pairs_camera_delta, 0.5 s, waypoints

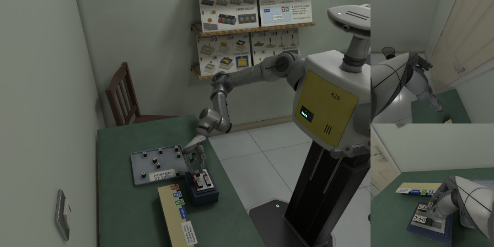R 49 194 1091, 23 97 -10, -96 21 -16, 3, tips 16 38 134, 17 66 135, 7 48 68, -11 46 60. L 292 100 456, -75 51 42, -20 -79 59, 104, tips 9 10 133, 25 -112 135, 6 -113 135, -11 -113 131. Base. Camera 939, 0 -80 -61

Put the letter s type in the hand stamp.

R: position x=-2 y=+12 z=+5 rotation rx=+1.3 ry=+2.7 rz=-3.5 grip=-3 thumb thumb_x=+0 thumb_y=+13 thumb_z=-4 index index_x=+2 index_y=-14 index_z=-5 middle middle_x=+0 middle_y=-1 middle_z=+0 ring ring_x=+0 ring_y=+0 ring_z=+0 | L: position x=+0 y=+0 z=+0 | base forward=+0 left=+0 turn_left=+0.0
